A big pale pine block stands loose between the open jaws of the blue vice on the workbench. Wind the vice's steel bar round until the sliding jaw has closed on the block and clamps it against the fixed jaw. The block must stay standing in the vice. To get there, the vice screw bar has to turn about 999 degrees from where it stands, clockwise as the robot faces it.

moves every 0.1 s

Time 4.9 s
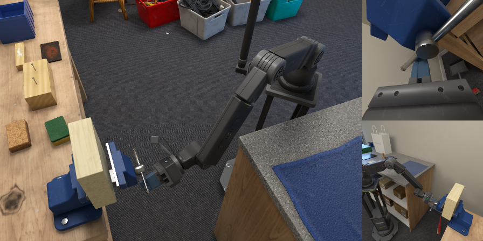C551 R472690341417516447473571565000

R500449495499501504500
R493457513499503504500
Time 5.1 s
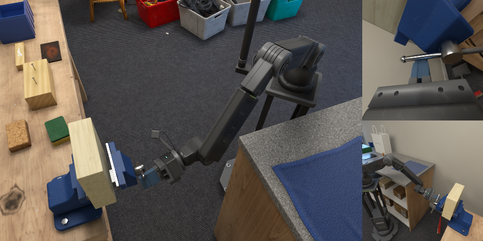C551 R472681341415514449473571565000

R488466527499504504500
R485474534499505504500
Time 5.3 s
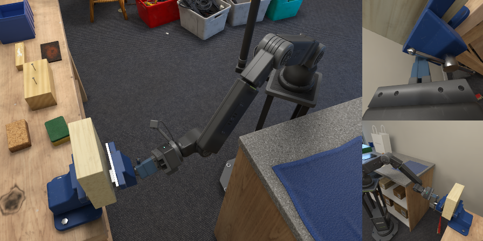C551 R470675347414512451473571565000

R483489539499505504500
R484505539499504503500
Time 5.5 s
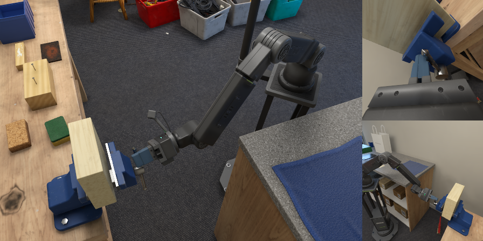C551 R466674355412509453473571565000

R486518536499503502500
R489530528
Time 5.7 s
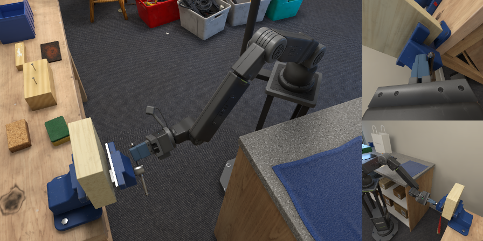C551 R464676359412508454473571565000

R492540520500500499500
R495547512502500497500
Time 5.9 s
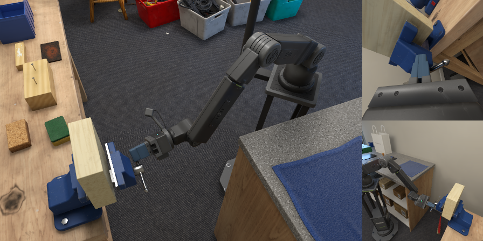C551 R463684363412507453472572564000

R500551500503499496500
R507543484502496497500
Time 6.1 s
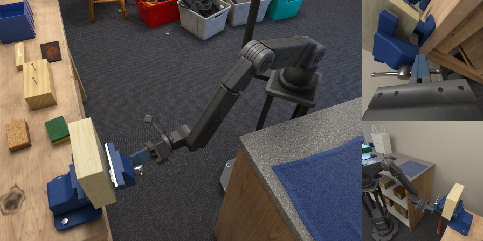C551 R462691363412509453472571564000

R512534471502495496500
R516526463503495495500
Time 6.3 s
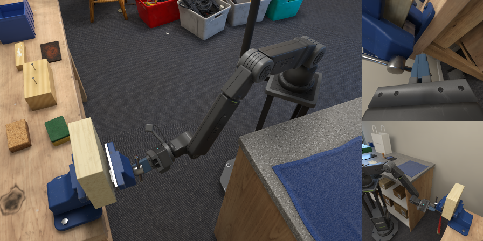C551 R465699356415511449472572564000

R517510459503495496500
R516495460502496497500
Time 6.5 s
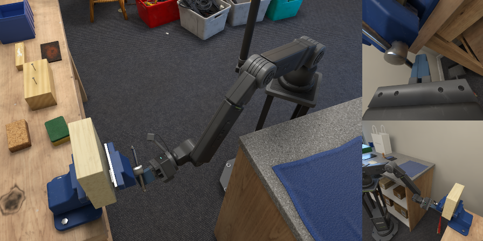C551 R468700348416514447472571564000

R514480465
R511470472
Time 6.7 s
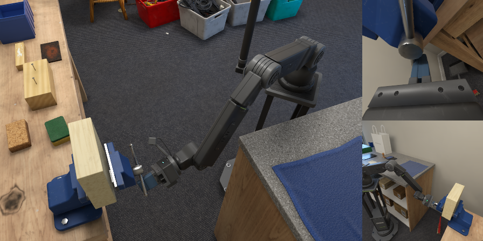C551 R469697344417516447473572564000

R507459479500500501500
R503453488500501503500
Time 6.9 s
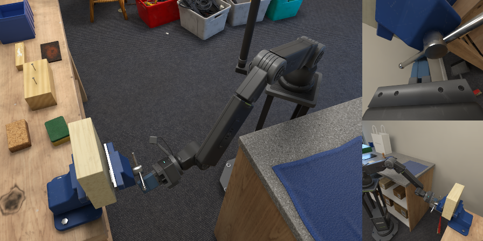C551 R471688340416516448473572564000

R496453504499502504500
R491462519499503504500
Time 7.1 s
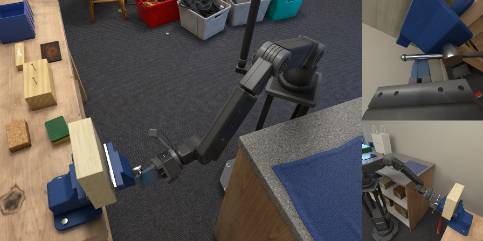C551 R470680342415514449473571565000

R487470529499504505500
R484479536499505504500
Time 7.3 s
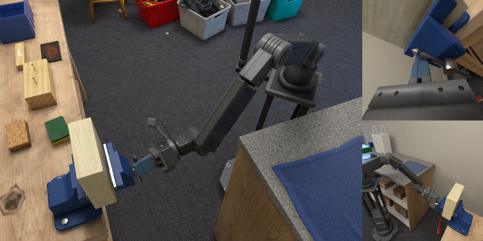C551 R468674348413511452472571565000

R484497540499505503500
R485510539
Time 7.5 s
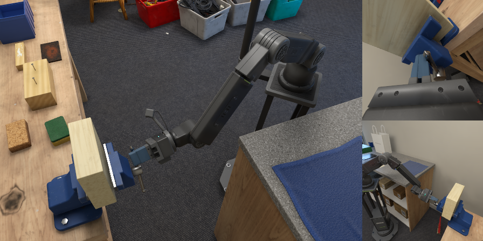C551 R464674356412508454473571565000

R487525533
R490535525
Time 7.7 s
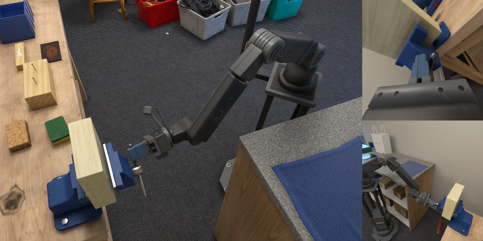C551 R462678361412507453472571564000

R493544517501501498500
R497549507502500497500
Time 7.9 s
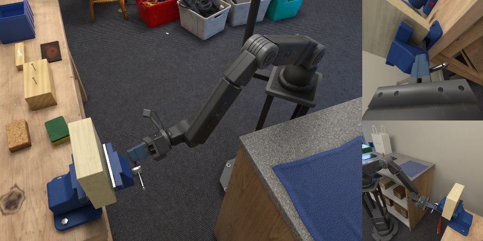C551 R461686363412508453472571564000

R504549492503497496500
R509541479502496496500
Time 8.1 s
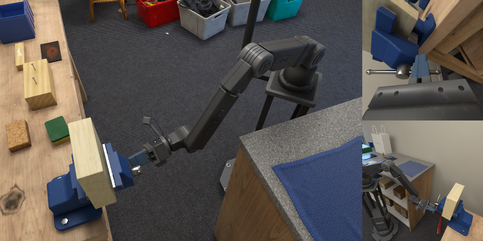C551 R461694361413509451472571564000

R514532468503495496500
R517521461503495495500
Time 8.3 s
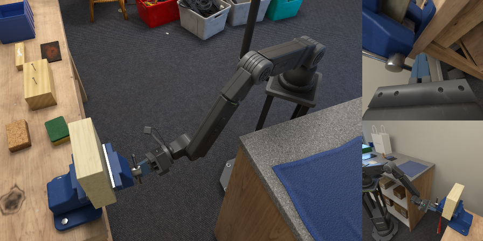C551 R464699354415512449472571564000

R517504459502496496500
R515490461501497498500
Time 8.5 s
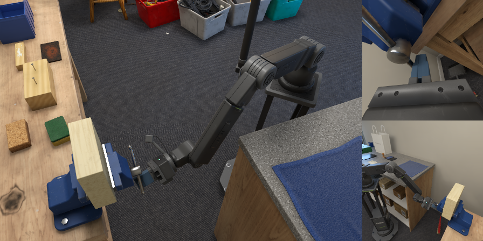C551 R466699348416514447472571564000

R513477467501498499500
R509466473
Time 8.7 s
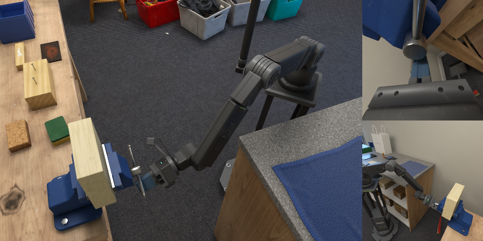C551 R468695342416516448474572565000

R507460479500499502500
R503457487499500503500
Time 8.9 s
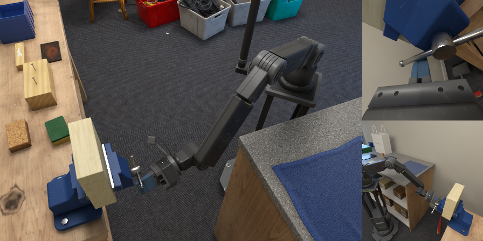C551 R470686338416514447472571564000

R498466502500502502500
R496473509500502502500
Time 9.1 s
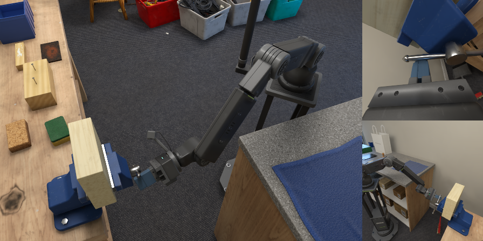C551 R469680339415514449473571565000

R495477512499502503500
R494483513499502502500
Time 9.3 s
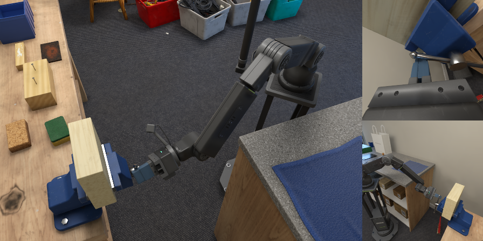C551 R468675342414512450472571564000

R494490513500502501500
R494493513500502502500
